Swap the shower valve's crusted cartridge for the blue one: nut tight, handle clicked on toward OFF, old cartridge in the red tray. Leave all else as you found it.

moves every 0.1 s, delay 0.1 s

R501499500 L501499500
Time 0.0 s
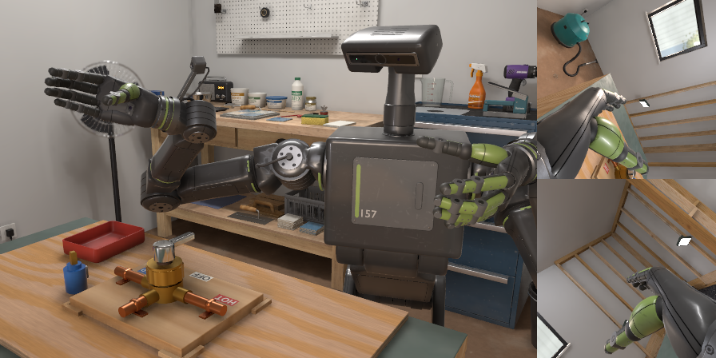C515 R425519448458485410415471544096t515488623i521606624m504606625r487607622l472604602e437583528 L552539401401484499504467594096t515512623i521394624m504394625r487393622l472396602e622611422

R501497500 L501497500
R502492500e500494500 L501493500e500494500
R502486501e500487500 L502487500e500488501
R502480501e500482500 L502481501e500482500
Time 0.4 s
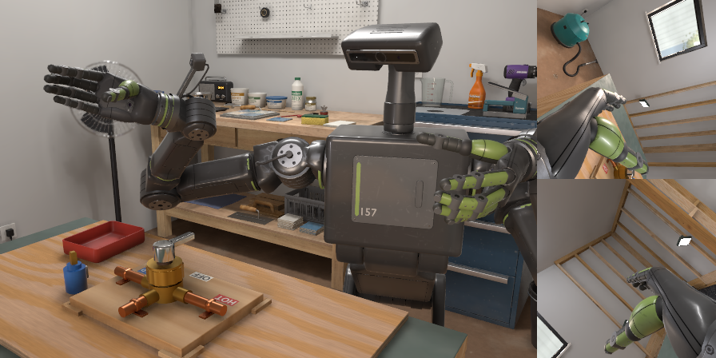C515 R425517448458485410415471544096t515488623i521606624m504606625r487607622l472604602e437582528 L552536401401485499504467594096t515512623i521394624m504394625r487393622l472396602e622610421

R502475500e499477499 L501476501e499477498
R501472500e499474499 L501473500e498474497
R501476500e500478500 L501477500e499477499
R502479500e500481501 L502480501e500481501
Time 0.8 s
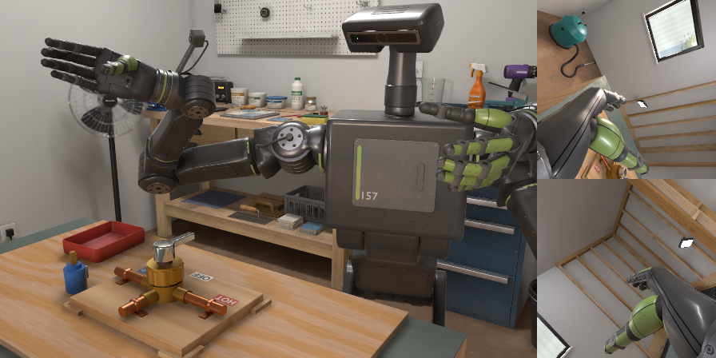C515 R425505448458485410415471544096t515488623i521606624m504606625r487607622l472604602e437570528 L552525401401485499504467594096t515512623i521394624m504394625r487393622l472396602e621597420

R502478500e500479500 L502478501e500479500
R502477501e500479500 L501477501e500478500
R502477501e500478500 L501478500e500478500
R502478500e500479500 L502479500e500480500
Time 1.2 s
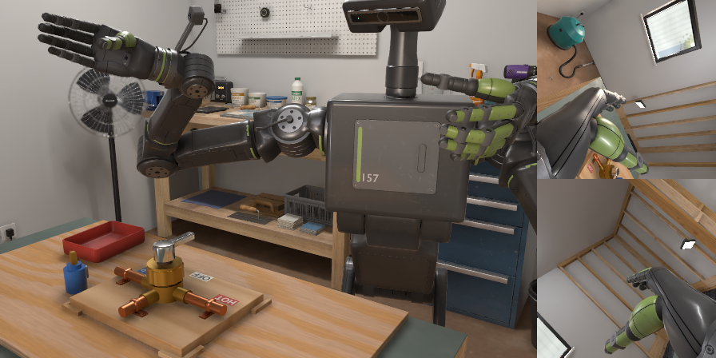C515 R425495448458485410415471544096t515488623i521606624m504606625r487607622l472604602e437560528 L552515401401485499504467594096t515512623i521394624m504394625r487393622l472396602e621588420

R501479500e500481500 L502479501e500481500
R501479501e500481501 L502479501e500480500
R502479501e500481501 L501480501e500481501
R502478501e500480500 L501479501e500480501
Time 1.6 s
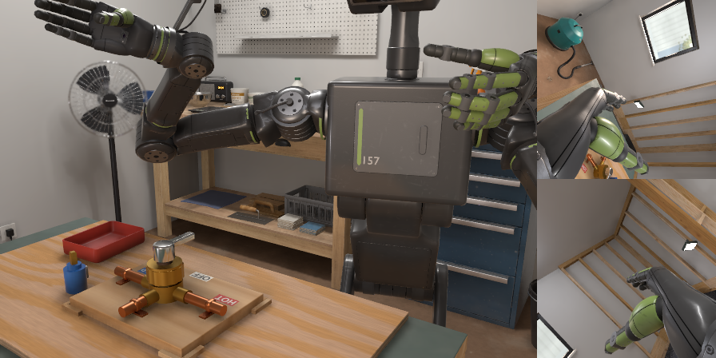C515 R425488448458485410415471544096t515488623i521606624m504606625r487607622l472604602e437553528 L552507401401485499504467594096t515512623i521394624m504394625r487393622l472396602e621581420

R502479501e500481500 L502480501e501481501
R502483501e501484501 L502484501e501485503
R502488501e501490501 L502489501e501490504
Le501496502
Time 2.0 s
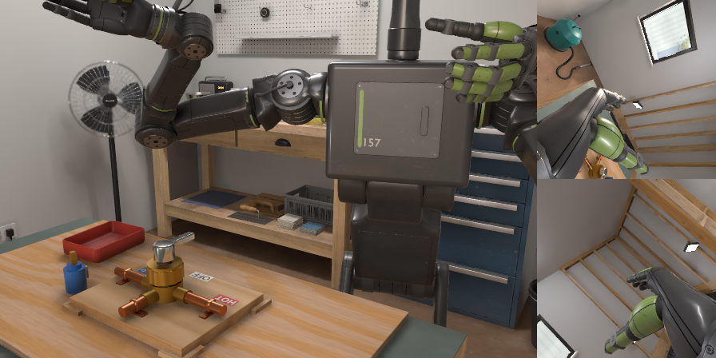C515 R425480448458485410415471544096t515488623i521606624m504606625r487607622l472604602e437544528 L552499401401485499504467594096t515512623i521394624m504394625r487393622l472396602e622572422

hold
hold
hold
hold
B500499499
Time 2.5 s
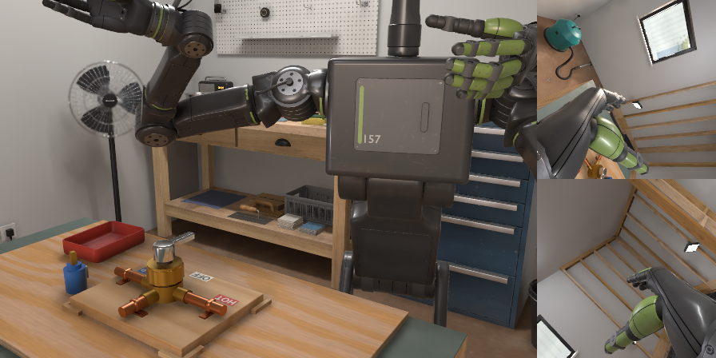C515 R425480448458485410415471544096t515488623i521606624m504606625r487607622l472604602e437544528 L552500401401485499504467594096t515512623i521394624m504394625r487393622l472396602e622572422

B499491493
B497477484
B495465476
B494459472
